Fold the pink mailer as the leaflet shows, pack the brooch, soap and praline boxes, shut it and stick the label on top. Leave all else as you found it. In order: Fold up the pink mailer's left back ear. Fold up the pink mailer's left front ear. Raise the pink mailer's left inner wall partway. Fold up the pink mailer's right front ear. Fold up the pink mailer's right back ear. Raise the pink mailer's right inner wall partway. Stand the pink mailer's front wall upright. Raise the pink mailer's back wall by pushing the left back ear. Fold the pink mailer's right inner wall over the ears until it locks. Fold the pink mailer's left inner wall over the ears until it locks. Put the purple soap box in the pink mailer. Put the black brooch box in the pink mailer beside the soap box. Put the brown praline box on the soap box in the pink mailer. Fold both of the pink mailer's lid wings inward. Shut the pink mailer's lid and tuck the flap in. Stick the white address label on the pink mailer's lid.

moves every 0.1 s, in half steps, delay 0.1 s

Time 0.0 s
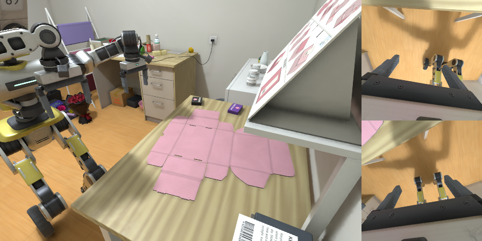C533 R414576382500600500442500419110e356533341 L447590460500600500442500419110e423552526

hold
R500496500 L500496500
R500486500e500486500 L500486500e500486500
R500470500e500470500 L500470500e500470500
R500458500e500458500 L500458500e500458500
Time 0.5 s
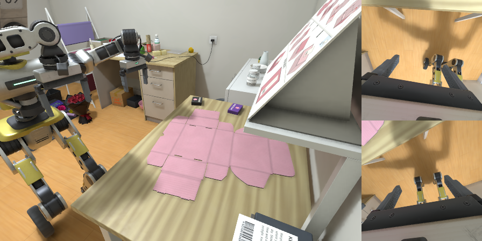C533 R414572382500600500442500419110e356529341 L447586460500600500442500419110e423549526

R500450500e500454502 L500450500e500454498
R500450500e500454502 L500450500e500454498
R500452500e500456502 L500452500e500456500
R500458500e500458500 L500458500e500458500
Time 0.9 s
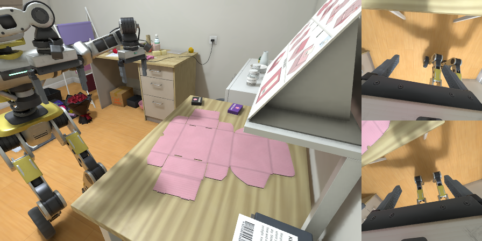C533 R414562382500600500442500419110e356519341 L448575460500600500442500419110e423539526

R500460500e500460500 L500462500e500460500
R500462500e500462500 L500462500e500462500
R500464500e500462500 L500462500e500462500
R500464500e500462500 L500464500e500462500
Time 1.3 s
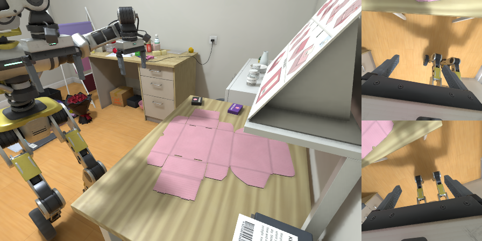C533 R414553382500600500442500419110e356511341 L448567460500600500442500419110e423530526

R500464500e500462500 L500464500e500462500
R500462500e500462500 L500462500e500462500
R500470500e501464498 L500468500e500464502
R500482500e501474496 L500482500e500474502
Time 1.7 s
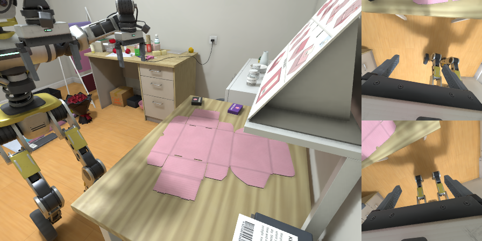C533 R414545382500600500442500419110e356503341 L448559460500600500442500419110e423522526

hold
hold
R500500500
L500498500
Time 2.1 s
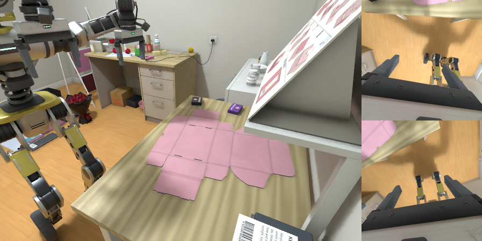C533 R414545382500600500442500419110e356501340 L447559460500600500442500419110e423521526

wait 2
R499500506504502499500
R502502516508504500500
R502504524515508501500
R502506536520512499500e499504496
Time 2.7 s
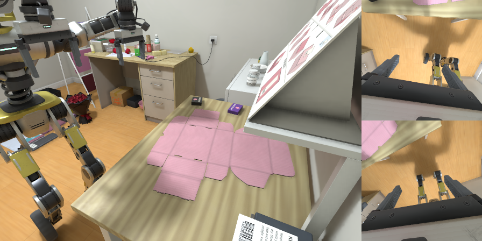C533 R414545384500600504440503420110e356503340 L447558460500600500442500419110e423521526

R503504547529516499500e497504495
R503500557533520502500e499508494
R503498565540526505500e500512490
R503490573545530508500e499516488
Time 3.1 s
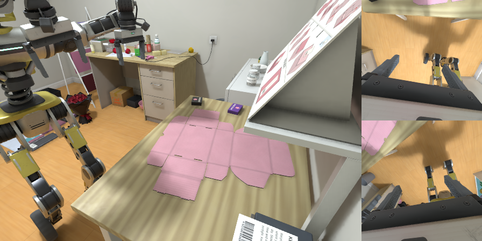C533 R414546395501597526430519431110e356504339 L447558460500600500442500419110e423521526

R504480577552536512500e499516488
R507470581557540517500e497516488
R511458580561544525500e497518486
R515446574565548532500e499522486
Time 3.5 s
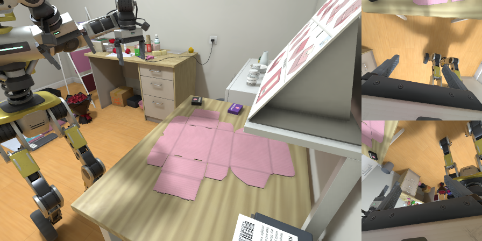C533 R416541412504579561412531465110e356507336 L447559460500600500442500419110e423521526

R524434566569552539500e498524484
R531426554573556547500e498526484
R541420535575556556500e494524483
R553420516579556564500e496528484
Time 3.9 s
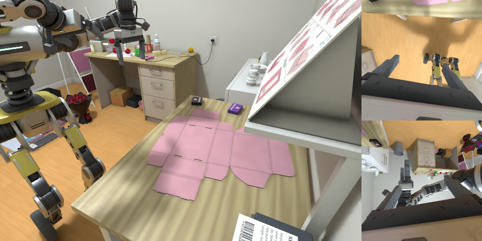C533 R421526426516542590401505515110e355512333 L447558460500600500442500419110e423521526

R565424495581558571500e496530484
R574436472582556579500e494530483
R581454450586554585500e494532483
R583480435587554589500
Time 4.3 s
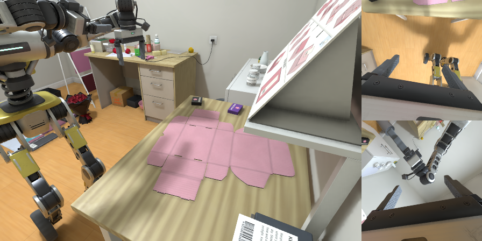C533 R436511423544502590430438535110e354518330 L447558460500600500442500419110e423521526

R582508421585554591500
R577536408586554593500
R564566405586552595500
R548596407584552595500
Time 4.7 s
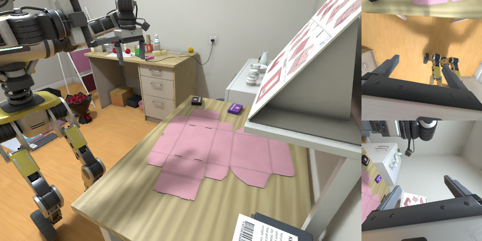C533 R453515405579495562498400493110e352525327 L447558460500600500442500419110e423521526

R526618412580554594500
R502632421573554594500
R481638426566556589500
R464636426559558585500e490516492
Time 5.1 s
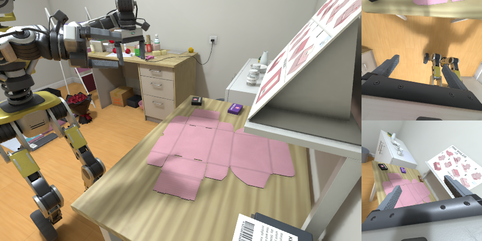C533 R457541387590529532543440433110e350531324 L447558460500600500442500419110e423521526

R448626426550560583500e485506489
R431614432543560578500e485506489
R417602445538558573500e488504493
R410590458531554569500e490506494
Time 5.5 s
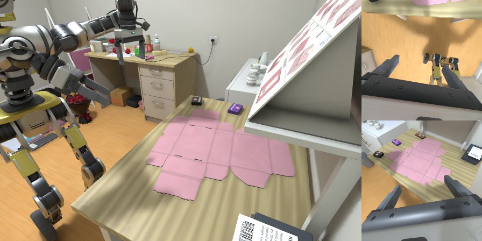C533 R444568372570570514525495403110e347533322 L447558460500600500442500419110e423521526

R404574469524550566500
R402558476521544561500
R405546481515540556500
R413534488512534551500
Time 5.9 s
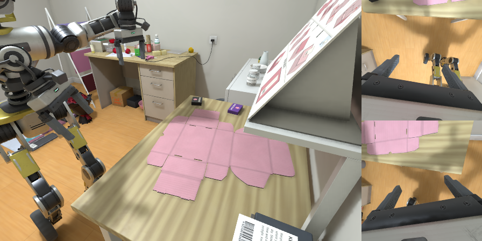C533 R423583366534593510486516402110e344534320 L447558460500600500442500419110e423521526

R420524492509528545500
R437512484504524536500
R468492460497524523500
R493480444495522512500
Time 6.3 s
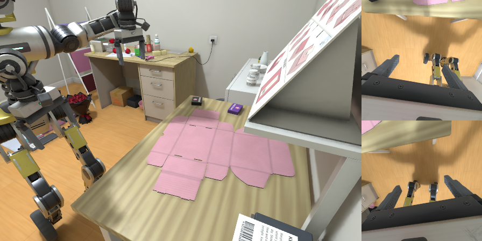C533 R408587362507599511461512409110e342534319 L447558460500600500442500419110e423521526

R501480451493516506500
R500486467495510503500
R500492484
R501498494500502500500
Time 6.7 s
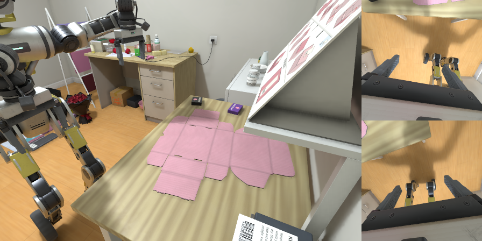C533 R407583353503600506450507413110e340532318 L447558460500600500442500419110e423521526

hold
hold
hold
B500500504
B500500511
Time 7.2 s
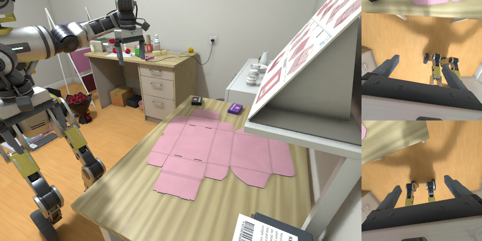C533 R407583353504600506450507414110e341532318 L447558460500600500442500419110e423521526

B500500521
B500500530
R502500502 L500500502 B500500539
B500500548
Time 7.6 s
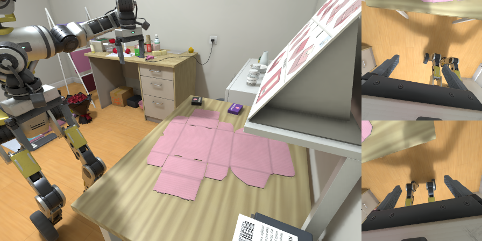C533 R413583358503600506456507410110e351532320 L445558469500600500448500415110e415521534

B500500556
B500500562
L498500502 B500500567
B500500572
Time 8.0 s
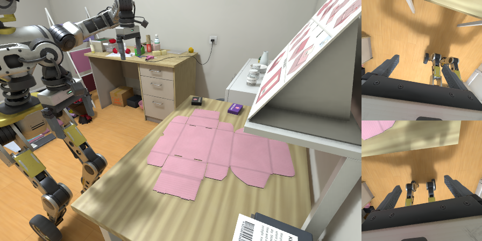C533 R426583374502600507473507404110e372532326 L438558489500600500464500407110e396521548

R500498502 B500500577
B500500580
B500500581
R500500500 B500500581
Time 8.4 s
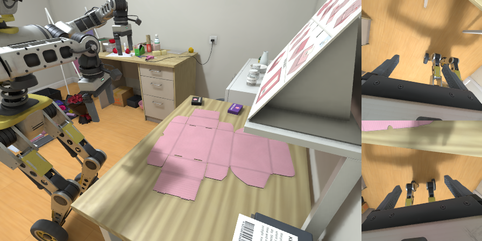C533 R438583399500600507496507400110e398532340 L423558513500600500486500401110e367522561

B500500580
B500500578
B500500576
B500500572
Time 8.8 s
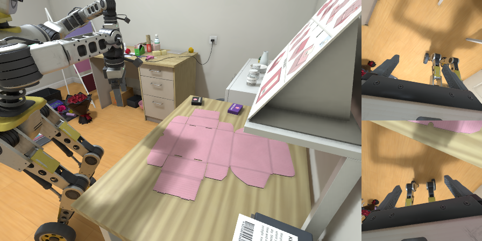C533 R444583426498600507520507402110e419532359 L402558533500600500510500401110e337522567

B500500566
B500500560
B500500554
R501500498 B500500546
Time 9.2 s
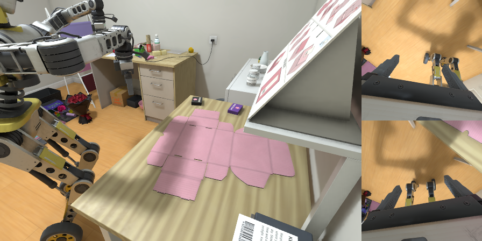C533 R444583449497600506538507408110e432532377 L382558546500600500530500405110e312522566

L501500498 B500500537
B500500528
B500500519
R500500497 L503500500 B500500510
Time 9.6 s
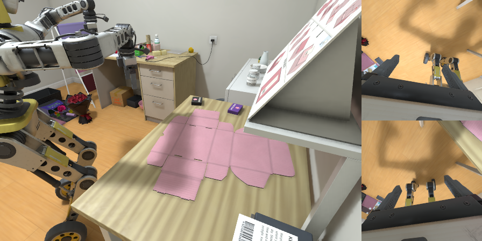C533 R442583461497600506548507413110e437532386 L370558550500600500540500408110e301521564

B502500500
B507500488
B515500477
B523499466
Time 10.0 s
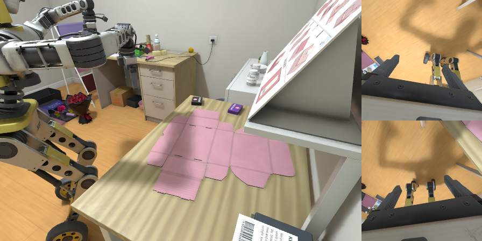C533 R444583460497600506547507412110e438532384 L374558551500600500538500408110e308521566

R501502499 B530499455
L504500498 B536498446
B541498438
R503502500 B544497432
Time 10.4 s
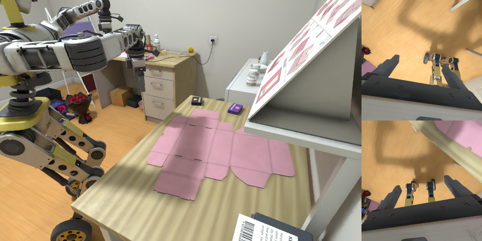C533 R459583447498600507534507406110e442532372 L403558548500600500525500403110e343521572

B547497427
R499500497 B550496423
L501500498 B551496422
B551496422
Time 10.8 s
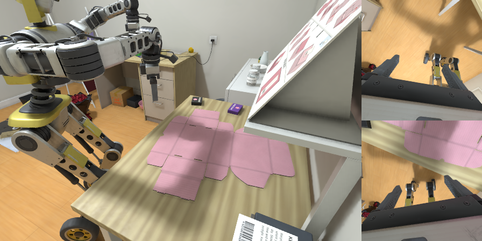C533 R478583424499600507512507401110e445532354 L446558535500600500502500400110e394521572

B549497424
B547497428
B543497434
R500500500 B538498441
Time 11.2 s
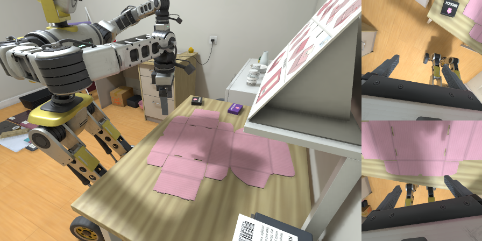C533 R491583397501600507489507401110e444532337 L485559512500600500480500402110e441521561

B533498449
B527499458
R500500502 L498500502 B520499469
B513500480
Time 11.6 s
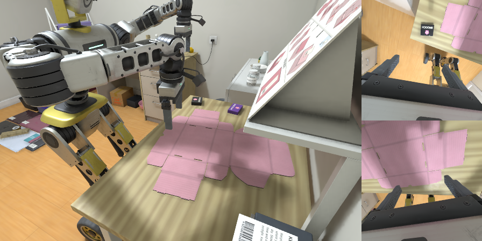C533 R497583379502600507475507403110e441532327 L507559493500600500466500406110e468521549

hold
R500498502
R500498502
L500500502
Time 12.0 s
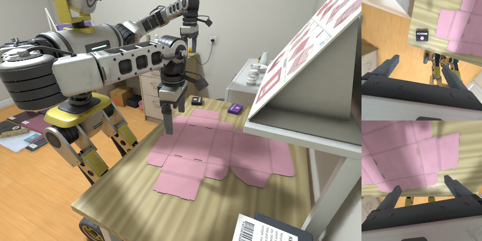C533 R497583376502600507473507404110e441532326 L510558490500600500464500407110e470521548

hold
hold
hold
E494507
E476529
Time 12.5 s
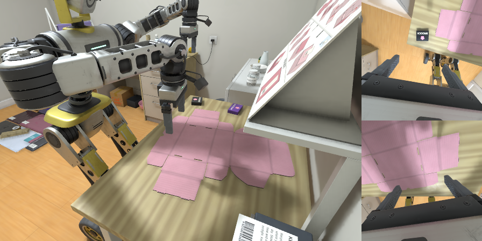C533 R498583376502600507473507404110e441532326 L510559490500600500464500407110e470521548

E453557
E438577
E439575
E458551
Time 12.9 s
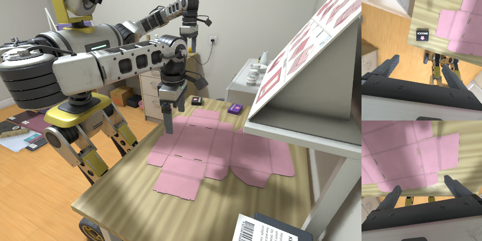C533 R498583376502600507473507404110e441532326 L510559490500600500464500407110e470521548

hold
hold
hold
hold
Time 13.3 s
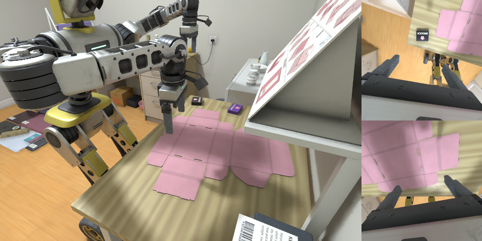C533 R498583376502600507473507404110e441532326 L510559490500600500464500407110e470521548

hold
hold
R515538510498500501486 L517528472498498501460e519492486
R529576521496500501500 L536554446498498501460e540482467
R536596525494500502500 L546566435498498501460e552482456
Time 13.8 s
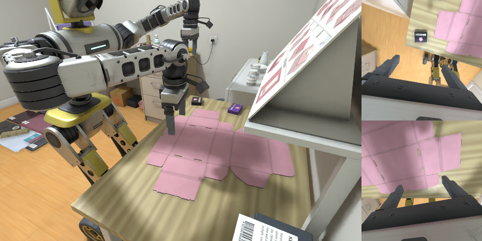C533 R501591378501600505473506404096e444536329 L514564485500600499464499407077e475519545

R536592525494502502500 L545564433496496501473e554486451
R534588523494502502500 L543564433
R531586522494500500500 L543566433496498499500
R522574517496500499500 L543566433496496499500
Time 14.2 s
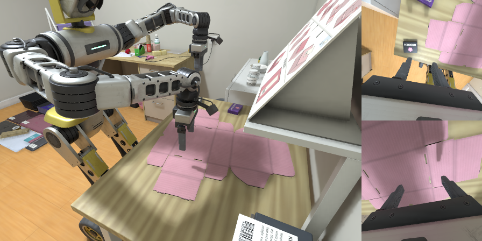C533 R508611383500600501472501404096e452545339 L523578470499600498466497406050e486517533

R511558509 L543564433
R505540503 L545564433498498501500
R502526499 L545564433496498499500
R500518500 L545564433496496499500e541518426
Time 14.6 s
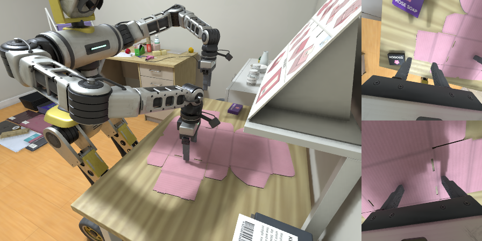C533 R510620384500600500472500404096e453550342 L532592456498600496468495405050e497519518

R500514500 L543564433496496499500e538524422
R500516500 L545564433e533534422
R500520500 L546564435496498501500e529542421
R500522500 L544564435496496501500
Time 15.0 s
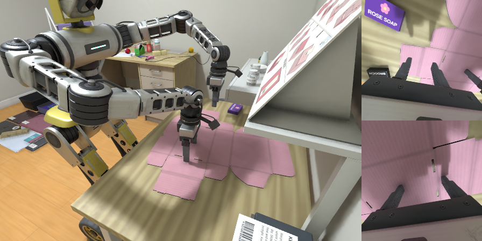C533 R510621384500600500472500404096e453550342 L541606442497600493470493405050e505526501

L540562443
L529552458498498499500
L519542474
L511534486
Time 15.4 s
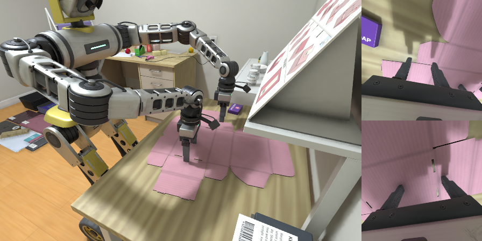C533 R510621384500600500472500404096e454550342 L547617432498600492472492404050e507535489

L505530494
L504518499
hold
hold
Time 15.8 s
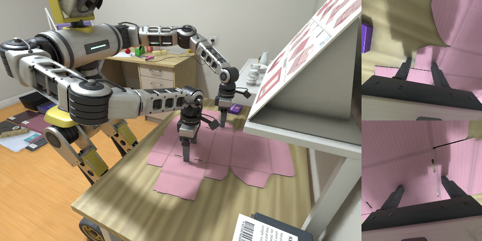C533 R510621384500600500472500404096e454550342 L548621432498600492472491404050e507538487

hold
hold
hold
L504504501
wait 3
R498522499 L501506489
R496522499 L499508482
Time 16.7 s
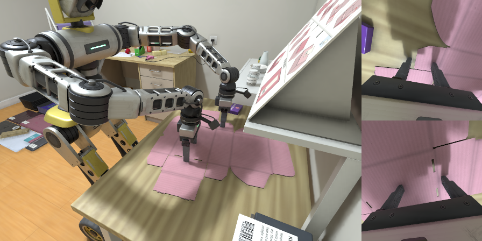C533 R510621384501600500472500404096e453550342 L548621432498600492472492404051e507538487

R494522500 L497508476498500501500
L496506478
L496498485
L496486487
